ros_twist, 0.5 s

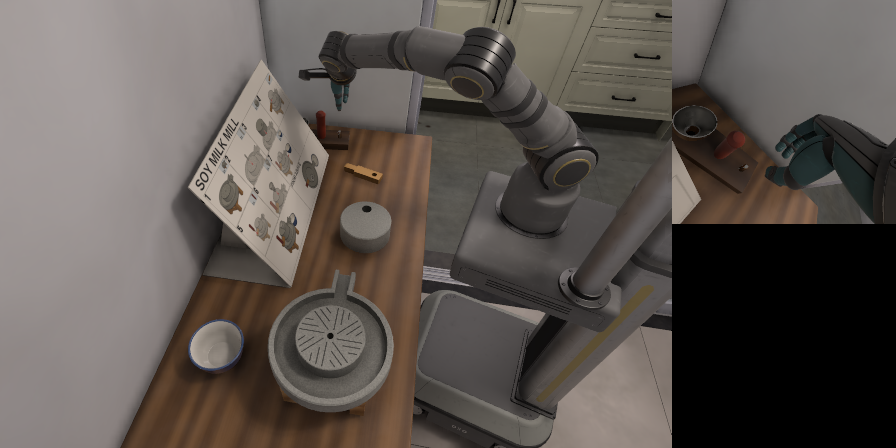R 565 -106 137, 0 0 -100, 27 -96 0, 23, tips 13 22 104, 18 57 105, 3 57 105. Base. Camera 157 753 761, 29 -59 -75, -90 -43 -1

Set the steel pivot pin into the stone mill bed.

twist: {linear: {x: 0.005, y: -0.007, z: -0.010}, angular: {x: 0.00, y: 0.00, z: 0.00}}
gripper: {position: 0.023}
thumb: {thumb_x: 0.000, thumb_y: 0.000, thumb_z: 0.000}
index: {index_x: 0.000, index_y: 0.002, index_z: 0.001}
middle: {middle_x: 0.000, middle_y: 0.000, middle_z: 0.000}
cmd_vel: {linear: {x: 0.000, y: 0.000}, angular: {z: 0.000}}
